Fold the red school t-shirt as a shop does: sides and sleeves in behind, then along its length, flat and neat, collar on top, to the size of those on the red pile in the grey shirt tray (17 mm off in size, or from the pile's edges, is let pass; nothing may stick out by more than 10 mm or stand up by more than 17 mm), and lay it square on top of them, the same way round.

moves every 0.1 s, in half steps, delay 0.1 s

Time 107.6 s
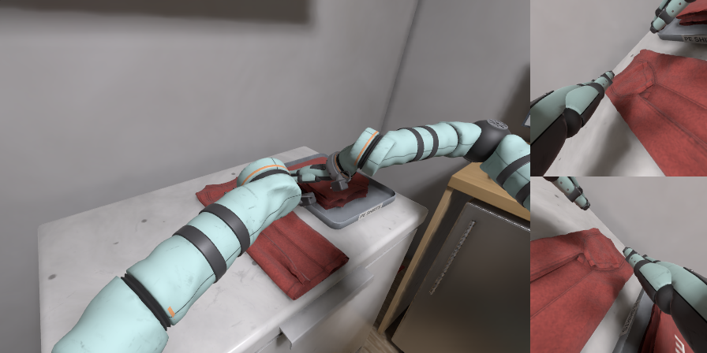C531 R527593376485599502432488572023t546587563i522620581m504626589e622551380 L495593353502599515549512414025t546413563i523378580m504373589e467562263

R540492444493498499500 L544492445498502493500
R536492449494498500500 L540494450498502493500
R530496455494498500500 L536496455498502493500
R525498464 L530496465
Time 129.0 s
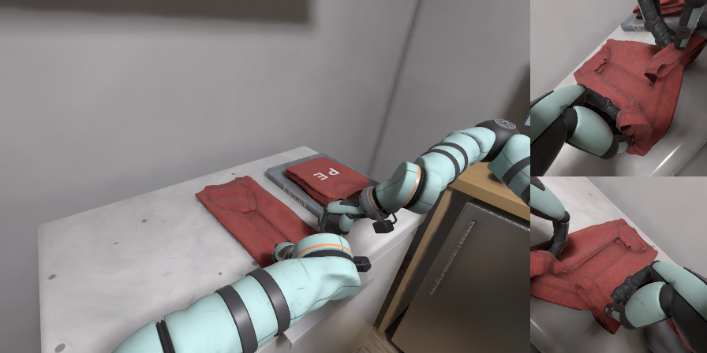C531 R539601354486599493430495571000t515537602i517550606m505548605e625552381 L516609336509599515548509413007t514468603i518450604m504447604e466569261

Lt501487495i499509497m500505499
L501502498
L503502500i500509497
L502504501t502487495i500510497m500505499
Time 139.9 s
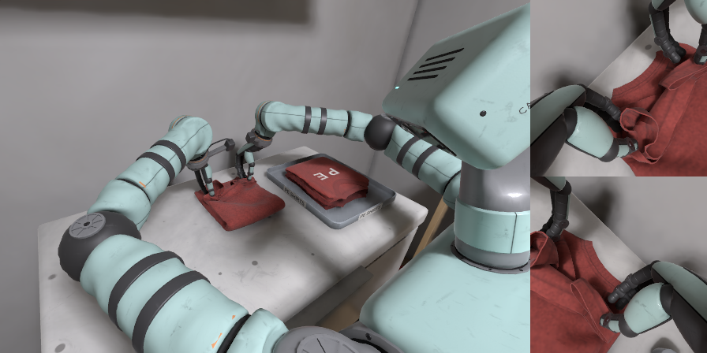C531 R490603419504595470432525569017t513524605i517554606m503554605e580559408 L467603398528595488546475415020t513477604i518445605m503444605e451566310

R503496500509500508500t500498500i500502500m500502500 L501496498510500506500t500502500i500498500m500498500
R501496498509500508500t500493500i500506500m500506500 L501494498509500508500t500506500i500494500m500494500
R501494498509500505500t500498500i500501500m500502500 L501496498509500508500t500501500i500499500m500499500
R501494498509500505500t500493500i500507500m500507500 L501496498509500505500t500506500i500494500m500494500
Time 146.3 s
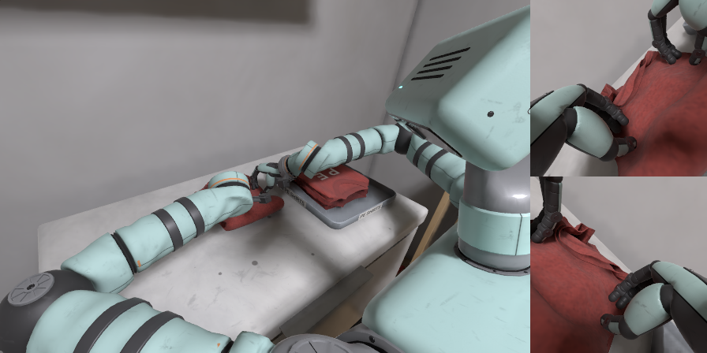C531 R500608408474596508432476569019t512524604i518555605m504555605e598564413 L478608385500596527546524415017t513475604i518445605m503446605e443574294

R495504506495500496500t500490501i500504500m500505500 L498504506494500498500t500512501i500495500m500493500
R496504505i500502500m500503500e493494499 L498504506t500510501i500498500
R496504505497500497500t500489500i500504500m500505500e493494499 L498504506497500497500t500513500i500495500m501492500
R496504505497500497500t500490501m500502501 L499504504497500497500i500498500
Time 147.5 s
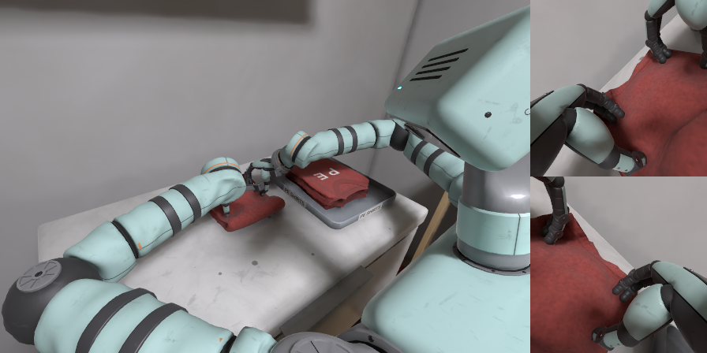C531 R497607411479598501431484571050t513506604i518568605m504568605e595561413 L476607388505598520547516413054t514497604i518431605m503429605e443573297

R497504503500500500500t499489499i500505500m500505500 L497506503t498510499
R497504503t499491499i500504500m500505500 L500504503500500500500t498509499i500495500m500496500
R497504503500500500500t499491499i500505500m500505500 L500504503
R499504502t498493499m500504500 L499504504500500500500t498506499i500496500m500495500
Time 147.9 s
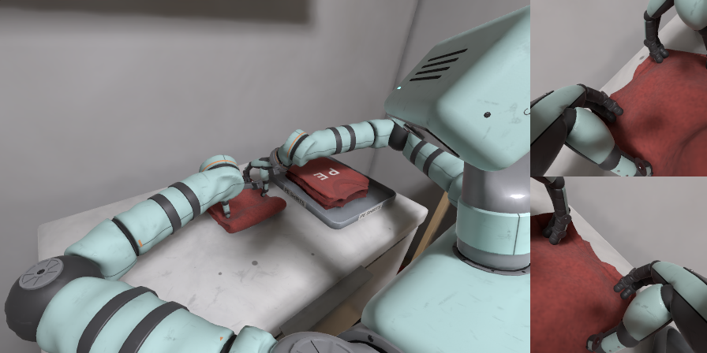C531 R496607412480598500431486571062t514499604i518573605m504573605e594561413 L475607389506598519547514413065t514504603i518426605m503427605e444573297

R499504502500500500500t498494499i500504500m500504500 L499504504t497504499i500497500
R497504503i500504500m500504500 L497504503i500497500m500496500e502498504
R497502503500500500500t498495499i500504500m500504500 L499504502500500500500t497501500i500497500m500497500e502498504
R497502503t498498500 L499502502t497499500i500497500m500497500
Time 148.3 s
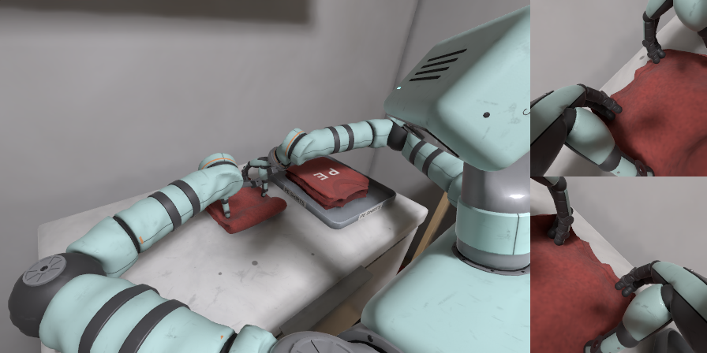C531 R496608413481598499431487571072t514494603i518578605m504577605e594561413 L475607390506598519548514413074t514508603i518422605m503422605e444572298

R497502503t498497500i500504500m500504500 L499502504i500496500m500496500
R497502503500500500500t497500500i500502500m500503500 L498502506t497497500i500498500m500498500
R497502503t497499499i500504500m500505500 L496502505t498498501i500496500m500496500
R497502503t497501500i500502500m500502500 L496502505500500500500t498495501i500499500m500499500
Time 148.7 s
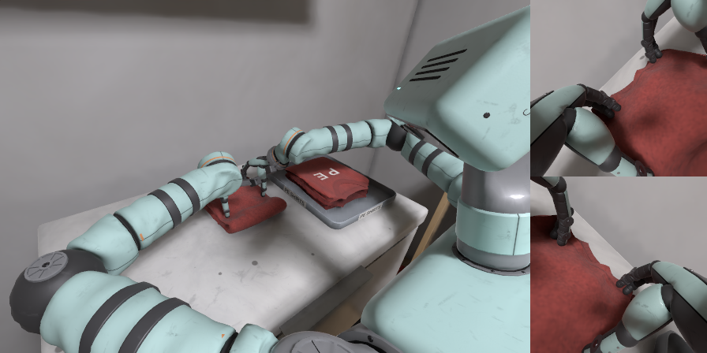C531 R495608414481598499431488571079t513490603i518582605m504582605e593561413 L474607391507598518548513413078t513508603i518418605m503418605e444572299

R496502505t498499500i500505500m500505501 L499502504t498498501i500496500m500495500
R496500505500500500500t498504502i499500500m500501500 L499502504t498493502i500499500m500499500
R499500504t499502500i500504499m500505500 L496502505t499498501i500495499m500494500
R499500504t499503500i500503499 L496502505
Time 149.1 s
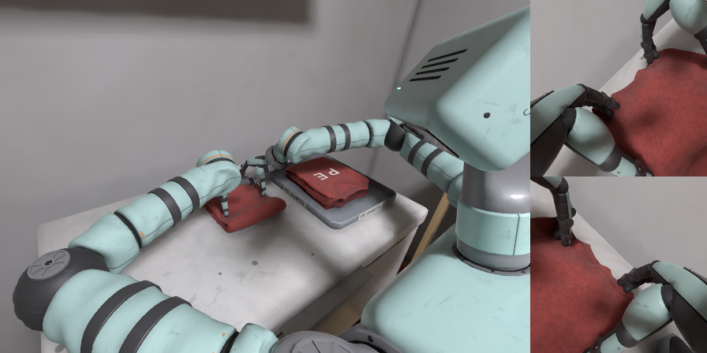C531 R494608414482598498430488571081t512488603i518586605m503586606e592561412 L474607392507598517548512413081t512509603i518414605m503415605e444572299

hold
R499500502t499503501
Rt500504501
Rt500505502 Lt500496501
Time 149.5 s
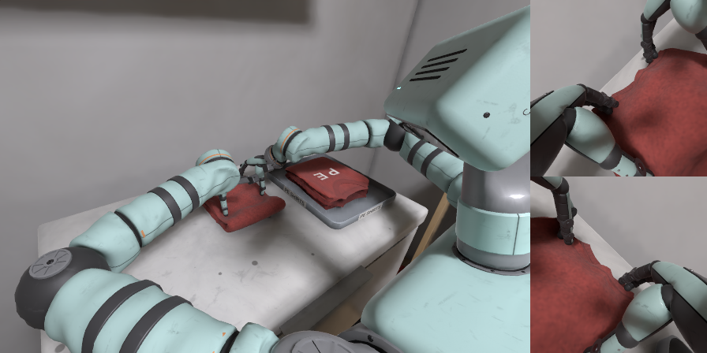C531 R494608415482598498431488571081t512489602i518589604m503589605e592562412 L473607393507598517548512413081t512510603i518411604m503411605e445572299

Rt500506502 Lt500495501
Rt500506502
Rt500507501
hold
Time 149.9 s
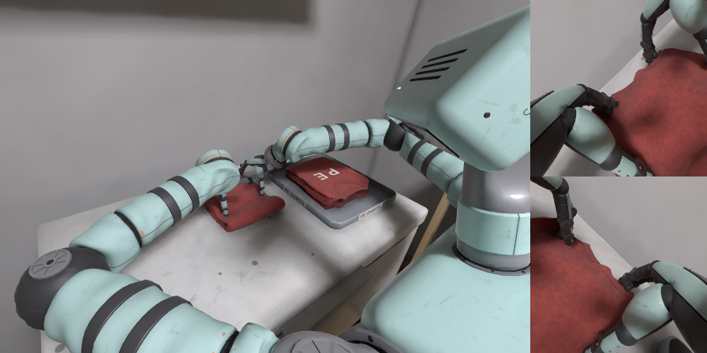C531 R494607415482598498430488571081t512492604i518589604m503589605e592561412 L473607393507598517548512413081t513509603i518411604m503411605e445572299

R502502501t501505501
R502500501 L500500500
R502496501t501503500 L500496500500500500500
R500490500500500500500t500501500 L500490500t500496500
R500478500t500499499 L501480498
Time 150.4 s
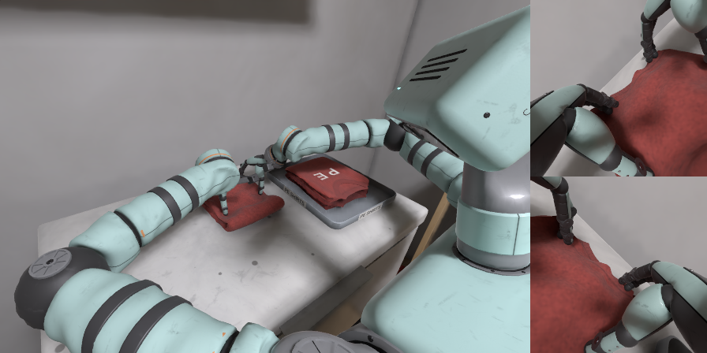C531 R494607415482598498430489571081t513495604i518589604m503589605e592561412 L473607393507598517548511413081t513508604i518411604m503411605e445571300

R501470498 L503470497
R504462495500500500500t500497500 L503464497499500502500t500501500
R507458495501500498500t499496500 L501460493t500504500
R513456490504500495500t500496500 L500456484497500503500t500505500
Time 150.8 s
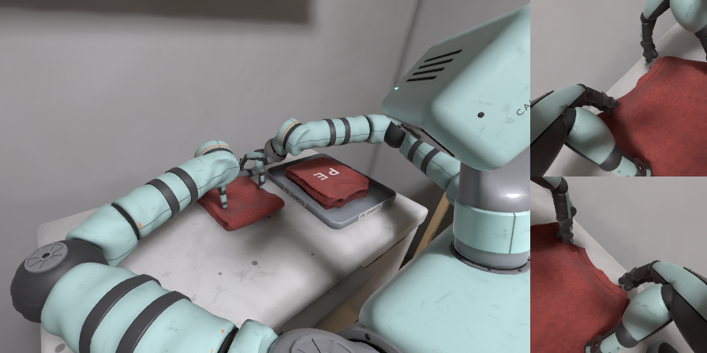C531 R494602415482598498430489571081t513494603i518589604m503589605e592558412 L473602393507598517548511413081t513505603i518411604m503411605e445568300

R523458483502500494500 L501456474495500506500t500504500
R532460478504500495500t500499500 L503460466495500506500
R538464474505502494500 L508464460495500506500
R537472471504502493500 L511472459495498506500
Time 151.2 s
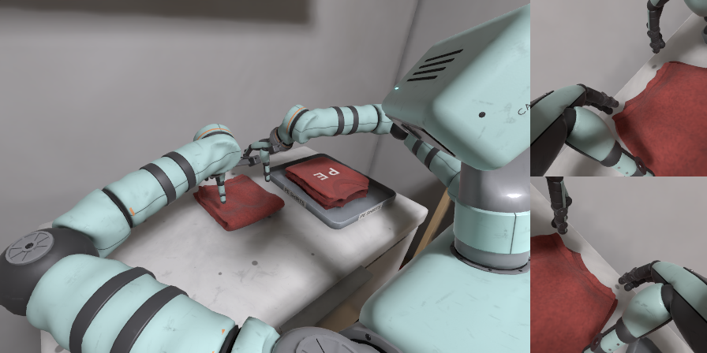C531 R498593412485599501430489571081t513490603i518589604m503589605e595552412 L473593388504599514547511413081t513510603i518411604m503411605e444562297

R536480467502500494500 L514480462496498505500
R537486466502500494500 L518486460496500505500
R537486463504500495500 L521486457496500505500
R541488458504500495500 L520488454496500505500
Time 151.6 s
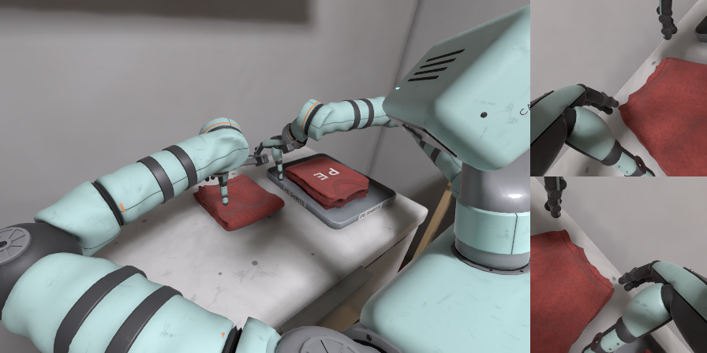C531 R506589406489599504430490571081t513490603i518589604m503589605e599547411 L476589379499599511547510413081t513510603i518411604m503411605e443556293

R542488454502500494500 L522490453496500505500
R539492457502500494500 L522492456496500505500
R535496462502500494500 L519494459495500503500
R527496471 L516496469
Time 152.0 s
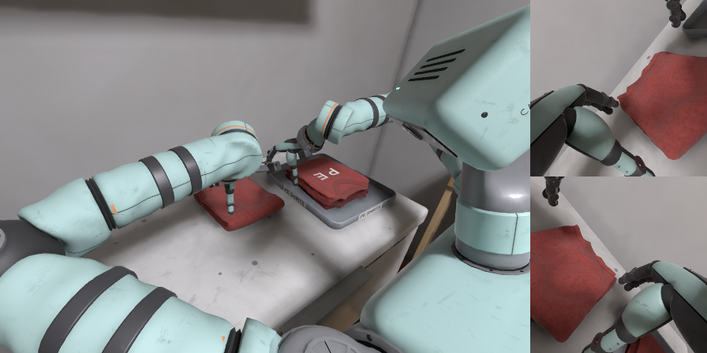C531 R515587396493600506430490571081t513490603i518589604m503589605e603542410 L480587369496599509547510412081t513510603i518411604m503411605e443552289

R518496479 L511496478
R510498488 L506496487499498502500
hold
L503498500
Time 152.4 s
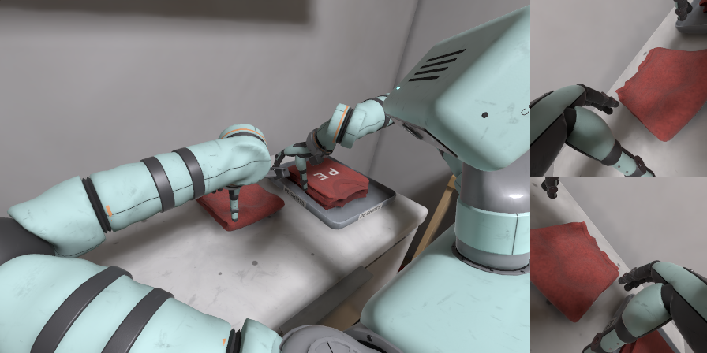C531 R519587392494600507430491571081t513490603i518589604m503589605e604540409 L482587364494600507548509413081t513510603i518411604m503411605e443550287

hold
hold
hold
R495496503t500505501i500490501m500494500 L498498506t500494501i500505501m500506500
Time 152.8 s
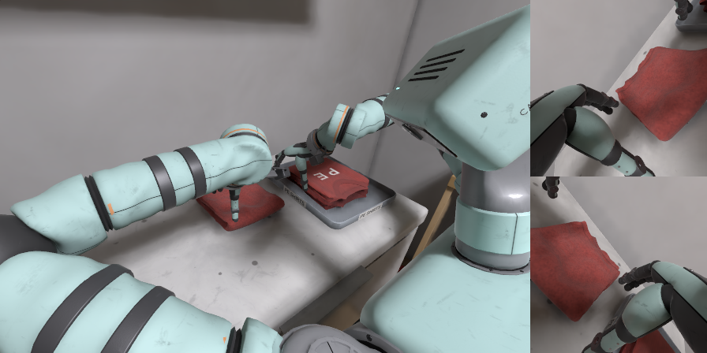C531 R519587392494600507430491571081t513490603i518589604m503589605e604540409 L482587364494600507548509413081t513510603i518411604m503411605e443549288

R489496509t500511501i500485501m500489500 L495498515500502497500t500488501i500511501m500512500
R483498514497500500500t500511501i500485501m500488500 L494498526500502494500t500487501i500512501m500513500
R478498520494500500500t500512500i500495500m500488500 L490498533500500494500i500512500m500512500
R472498526494500500500t499506500i500495500m500495500 L488498539500500494500t500493500i500505500m500505500
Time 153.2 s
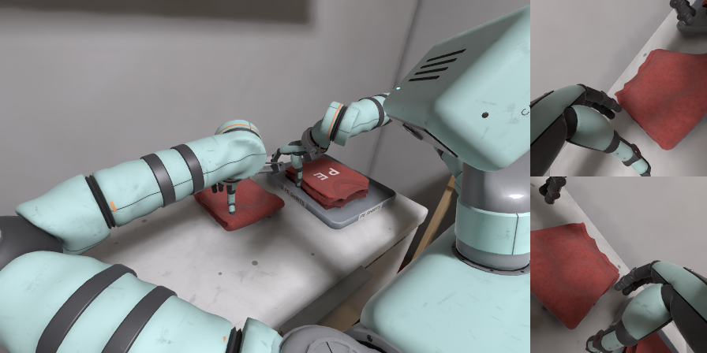C531 R516587395495600505430492571064t513500605i518574605m503578605e603541409 L481587369497600506547507412065t513500604i518422605m503422605e443551289

R467500530493500502500t500505500m500495500 L486498544500500494500i500504500m500505500
R463502531493500502500t500502500i500498500m500499500 L485500548501502493500t500498498i500503500
R462502536493500502500t500509500i500495500m500496500 L483502551501502493500t500503500i500504500m500503500
R463502534493498502500t499500500i500499500m500499500 L482504553499500492500t500494501i500508500m500505500
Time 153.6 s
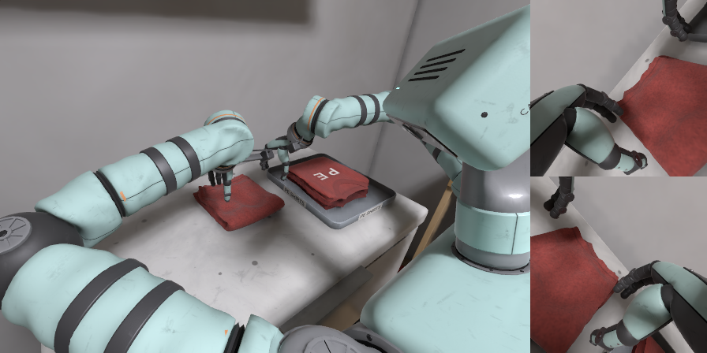C531 R507588402494600499430497571052t513507605i518571605m504573605e598545410 L477588380503600505547503412053t513495605i518429605m503429605e444555296

R464504533492498503500t500508500i500494500m500496500 L483504548499500492500t500498500i500501500m500501500
R467506532492500503500t500498500i500502500m500499500 L485506545501502493500t500489499i500504500m500502500
R470506529493500502500t500499500i500502500 L485506542501502493500t500503499i500497500m500498500
R471506528493500502500e477516499 L483506541499500492500t500500499i500499500m500499500
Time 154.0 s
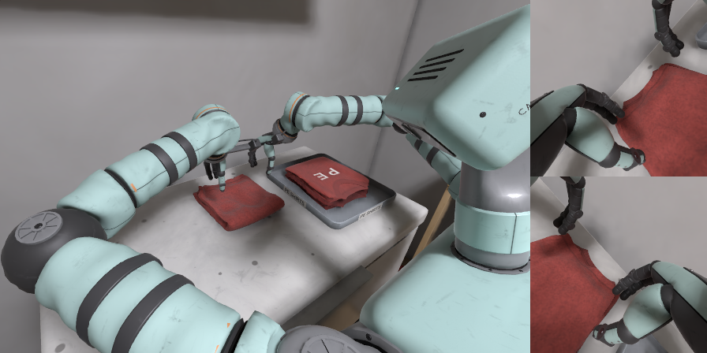C531 R500589409493600493429500571046t513510605i518568605m504570605e594548411 L474589390509600504546500411045t513489605i518432605m503431605e446558301

R472508526493498502500e476514498 L485508540501500490500t500504500i500497500
R475510526493498502500 L486510535502502491500t500501500
R478510526492500503500 L488510532501502493500
R478510526492500503500 L487510531499500492500
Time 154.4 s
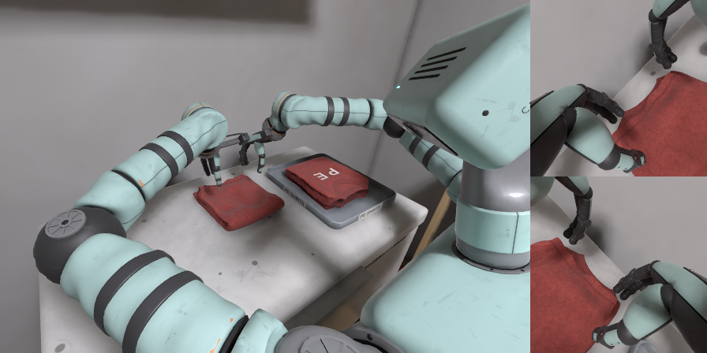C531 R494592415493599486428504570049t512508605i518570605m504571605e589551410 L470592399516599504545496411050t513492604i518430606m503430605e448561306

R479512524492500501500 L488512529499500492500
R483514523494500500500 L488514527500500494500
R485516521496500502500 L488516524501500496500
R486522520 L487522521
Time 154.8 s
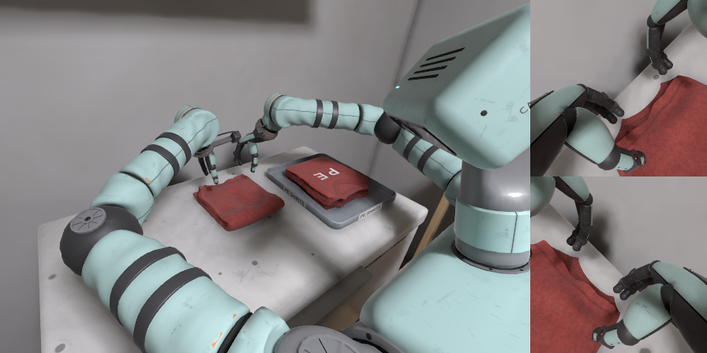C531 R489595421492598481428508569049t512508605i518570605m504571605e585555410 L467595406522598502545492411050t513492604i518430605m503430605e451565311

R487528518 L487528518
R491528511 L491528511
R497528503 L497528503
R501524498 L501524498
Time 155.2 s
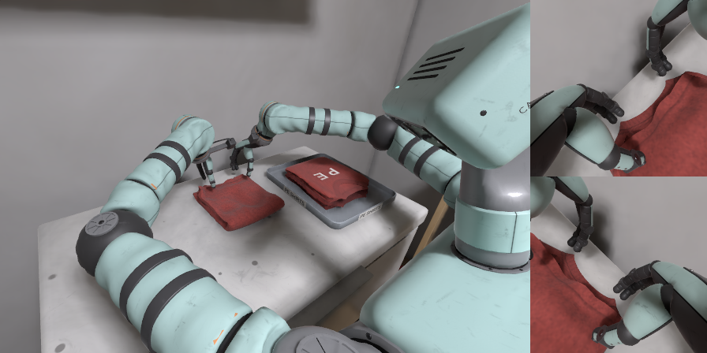C531 R486602424492598480428508569049t512508605i518570605m504571605e582560409 L464602409522597503545492411050t513492604i518430605m503430605e453568314

R501520498 L503520497
R501516498 L503516497
R501512498 L501512498
R503508497 L501508498
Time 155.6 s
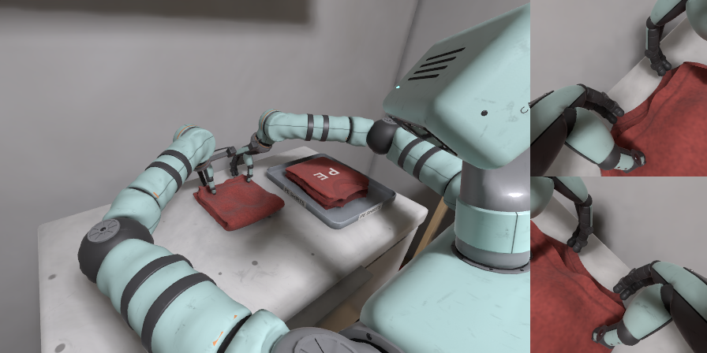C531 R486607424492598480428508569049t512508605i518570605m504571605e582563410 L465607409522597503545492411050t513492604i518430605m503430605e453571314

R503506497 L500506497
hold
hold
hold
R501500498 L501498498t500496500i500502500m500501500
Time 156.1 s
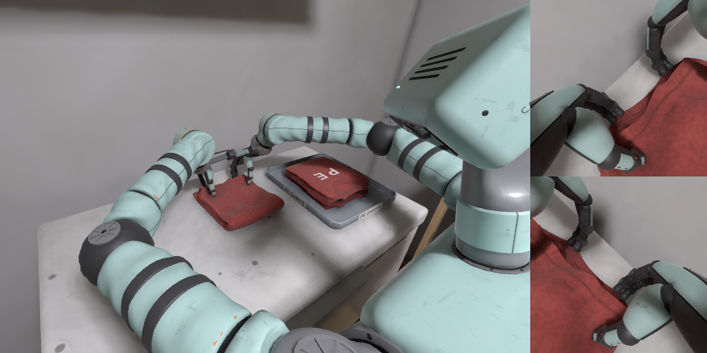C531 R486608424492598480428508569050t512508605i518570605m504571605e582564410 L464608409522597503545492411050t513492604i518430605m503430605e453573313

R500500500499498502500t500501500i500498500m500498500 L500498500499502502500t500490500i500505500m500503500
Rt501506500i500495500 L499498502497502500500t500483498i499510499m500505499
R498498499t501514498i500491499m500495499 L499498502t501477496i499514498m500508499
R498498499t501519497i500489499m500494499 L499498502498500499500t501481496i499513498m500509499
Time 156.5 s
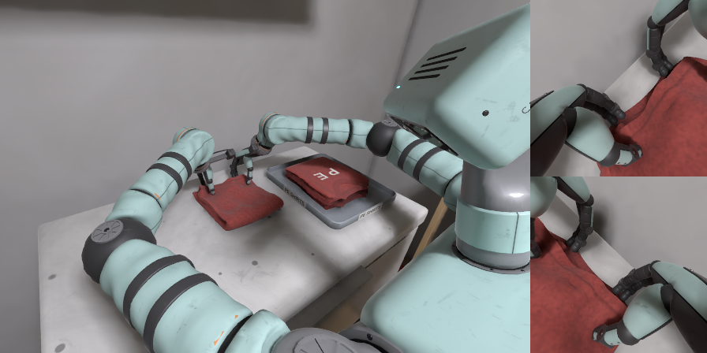C531 R486609425491597479428508569045t513511605i518567605m504569605e582564410 L464609410522597501544491411034t513482604i518437605m503433605e453572314

R500498500498500499500t501514498i500491499m500493499 Lt500491498i500508499
Rt500507499m500494500 L500496503498500499500t499499500i500503500m500506500
R500496500t500501500 L500496503t499503501i501500500m500503500
Rt499498500m500497500 L500496503498500499500t499505502i500497501m500501501
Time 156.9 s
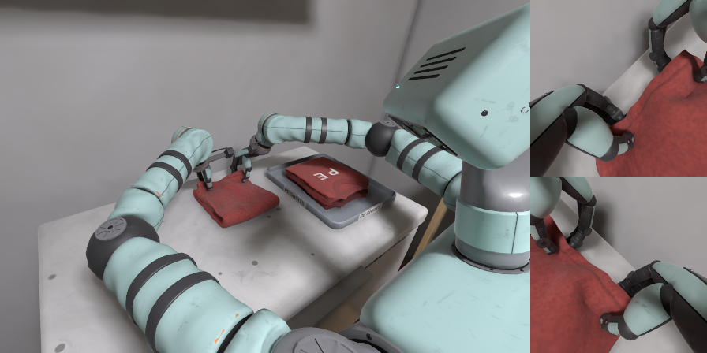C531 R486609425492597479428509568022t514525603i518558604m504562604e581564409 L464609410523597500544490411014t514470602i517446604m503442604e454572315

R500496500t499498501i500500501 Lt499508502i500495501m500498501
R500498500498500499500t499498501 L500498500498500499500t499510502i500494501m500497501
R500498500t500498501i500501501 L499498502498500499500t500507502i500497501m500499501
Rt500497501i500502500m500501501 L499496502497500497500t500506501
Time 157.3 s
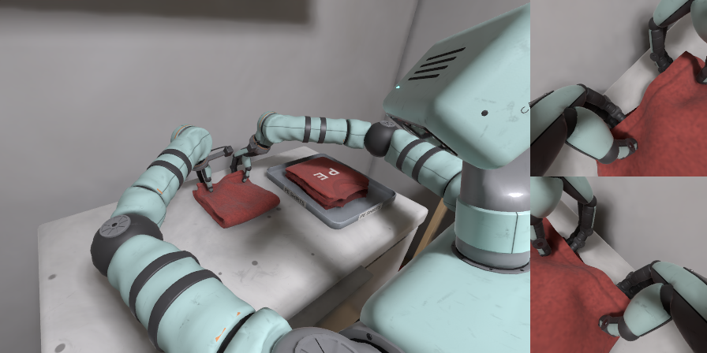C531 R485609425492597478428510568024t513522604i518558605m504560604e580564409 L463609411524597499544488411025t513478604i517441605m503440605e455572316

R500498500t500495501i500504500m500503501 L502496501
Rt499494501i500506500m500504501
Rt499494500m500504500 L501498498
Rt499495500
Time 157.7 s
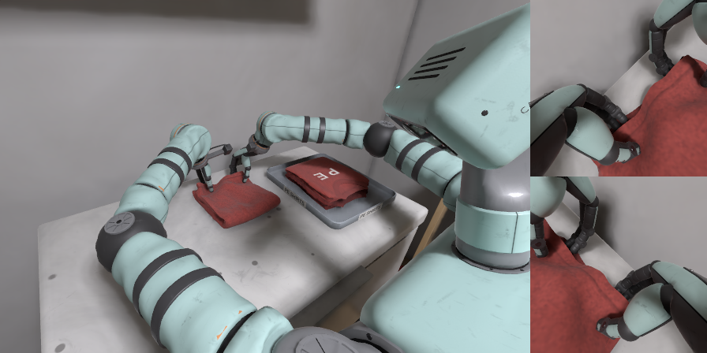C531 R485609426492597478428510568032t513518605i518562605m504562605e580565409 L463608412525597498544486411028t513482605i517441606m503441606e456572318

Rt500496500m500503500
Rt500497500 Lm500500499
Lt500499500
Lm500499500
hold
R503496497t500501500i500499500 Lt500503500i500496500m500496501
R503490497498500499500m500499500 L500490497t500505500m500495500
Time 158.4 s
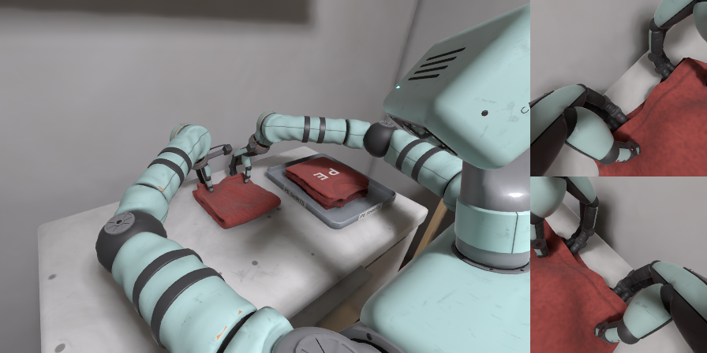C531 R485609426492597478428510568039t513513605i518564605m504565605e580565409 L463609412525597498544486411028t513481605i517441606m503441605e456572318

R501482498t500504500i500498500 L500482497t500505500m500494500
R500474497t500508499i500495500m500497500 L503476497502498501500m500497500
R501468496t500501500i500501500m500499500 L503468497503498503500t500501500
R503460497t500498500i500502500 L504462495502498504500t500499500m500501500
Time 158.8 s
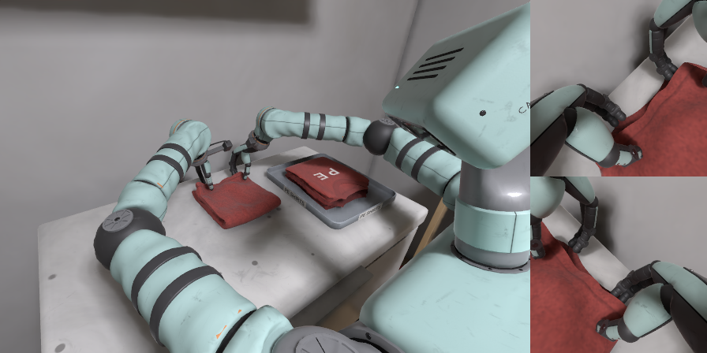C531 R485605425493597477428511568031t513518604i518561605m504563605e580563409 L463605412525597498544487411037t513486605i517437606m503435605e456570318

R504458495503502500500 L505458491503498505500
R512456486506502500500i500501500 L510456482505498507500
R522454474507502501500 L514454468505498507500
R533456465509504502500 L522456456505498507500
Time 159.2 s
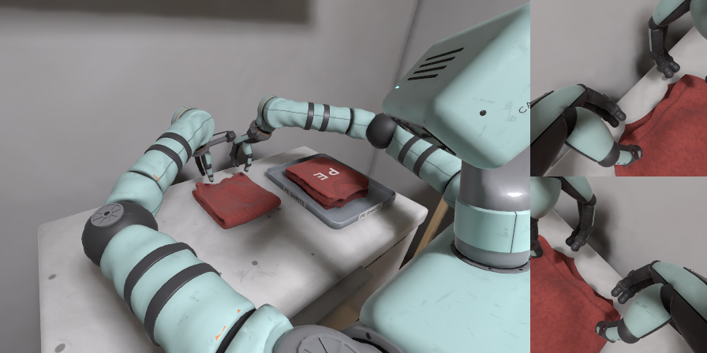C531 R487595423493598481429508570036t513515604i518564605m504563605e582557409 L464595408520598502547493412036t513485605i517437606m503436605e453565314

R538464459509504502500 L526464448503498505500
R536474457507502501500 L525476445503498505500
R535484459506500502500 L524486447503498505500
R534492460504500501500e529484503 L524492450502500504500
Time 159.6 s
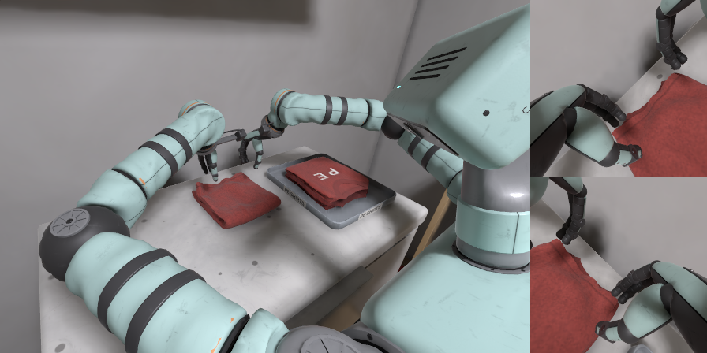C531 R494590415490599487430503571036t513515604i518564605m504563605e589552410 L469590398515599506548498412036t513485605i517437606m503436605e449562307

R534494460504500501500 L526494451502500501500
R535494459503500503500 L526494451502500501500
R533492458503500503500 L527492450503500503500
R535494456503500503500 L530494449503500503500
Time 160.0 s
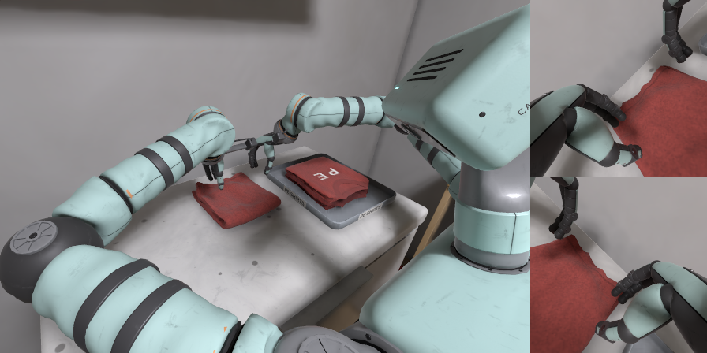C531 R501589407488599490430499572036t513515604i518564605m504563605e596549411 L474589388513599508549501413036t513485605i517437606m503436605e445560300

R535494456503500503500 L530496449503500503500
R535496456503500503500 L532496451503502503500
R535498456 L532496451503500503500
R531496461503500500500 L528496455502500501500
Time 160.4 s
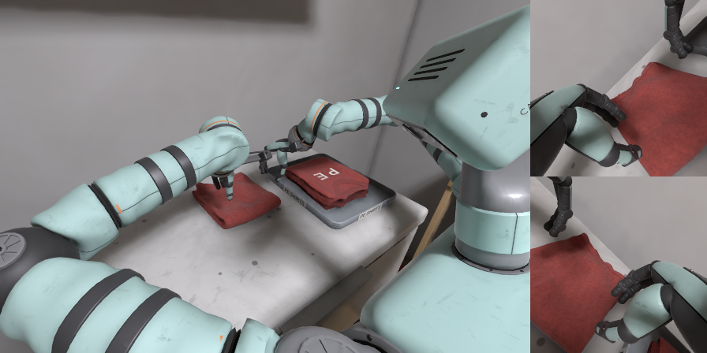C531 R509589397486599493430495572036t513515604i518564605m504563605e601546411 L481589377511599512548505413036t513485605i517437606m503436605e443558293

R526496467 L523496464502500501500
R519498474502500501500 L518496473
R513498482 L513498482
L506498490
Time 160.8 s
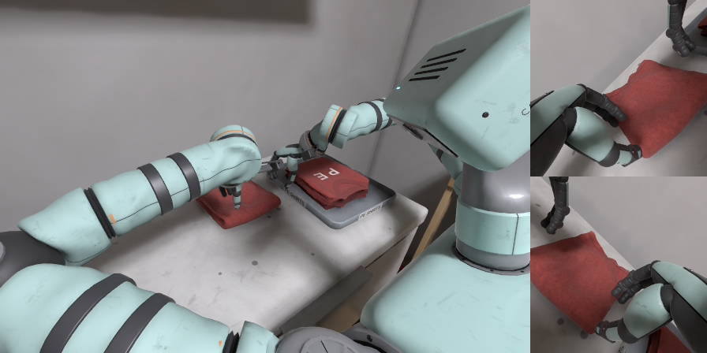C531 R514588391485599495430493572036t513515604i518564605m504563605e604544410 L485589370509599513548507413036t513485605i517437606m503436605e442555289

R503496497
hold
hold
R498502499502500501500 L503500500502500501500
R494506498 L503506503503502503500
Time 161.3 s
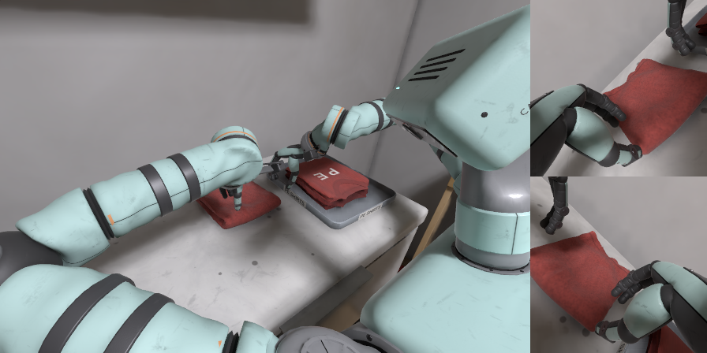C531 R514588391485599495430493572036t513515604i518564605m504563605e604544410 L485589369509599513548507413036t513485605i517437606m503436605e442555289

R491512498503498503500 L502512507503502503500
R488516498505498504500 L501516508505500504500
R488520498506500505500 L501518508506500505500
R488522498506500505500 L501520508507500504500
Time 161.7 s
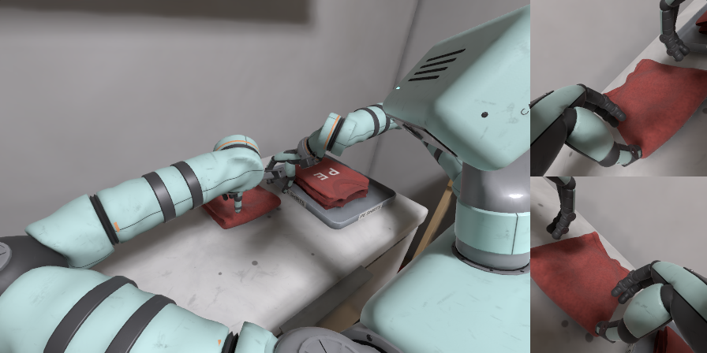C531 R511592391483598497430490571036t513515604i518564605m504563605e602546411 L485592371507599516548511413036t513485605i517437606m503436605e442558290

R490522499507500504500 L502522507507500504500
R491522498507500504500 L502522504506500505500
R494522498505500504500 L500520503505500504500
R497520497505500504500 L502520501505500504500
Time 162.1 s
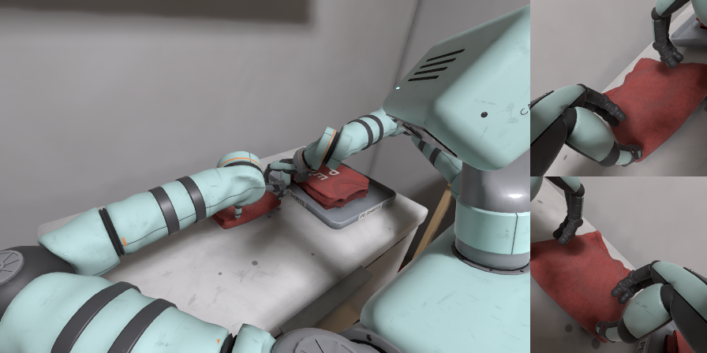C531 R509598391480598502430484570036t513515604i518564605m504563605e599550412 L485598373504598520547516413036t513485605i517437606m503436605e442562291

R500520497 L503520500
R501522498502500501500 L503520500
R501520498 L503520500
R500518497 L501520498502500501500
